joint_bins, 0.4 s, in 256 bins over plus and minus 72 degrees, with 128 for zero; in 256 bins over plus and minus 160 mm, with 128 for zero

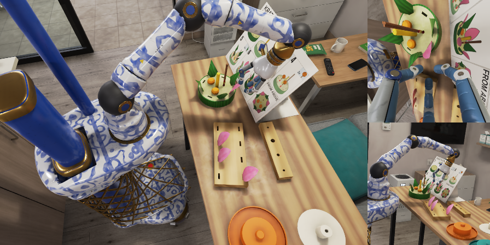R joints -12 56 -54 70 43 100 16, 525 -95 138, -33 26 -91, 47 -78 -40, 27, tips 0 -22 147, 18 10 147, -18 11 147. Torso joints 571. Base. Camera 55 -512 795, 23 49 -84, 88 -48 -4

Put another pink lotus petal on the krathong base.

138 120 123 136 115 117 96 47 128 128 128 128 128 128 128 128 128 128 128 128 128
